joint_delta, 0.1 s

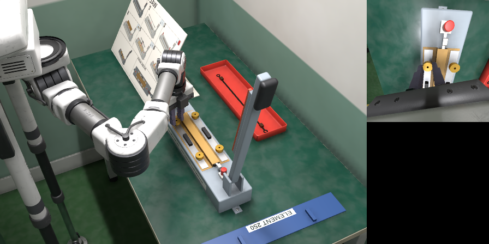R joints 69 90 -90 134 -90 90 129, 586 -14 89, 0 0 -100, 90 43 0, 22. Torso joints 581. Base. Camera 360 -1028 1055, 17 71 -69, 96 -27 -3

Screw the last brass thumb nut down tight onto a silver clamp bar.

R502498500501503501784493 B500500500
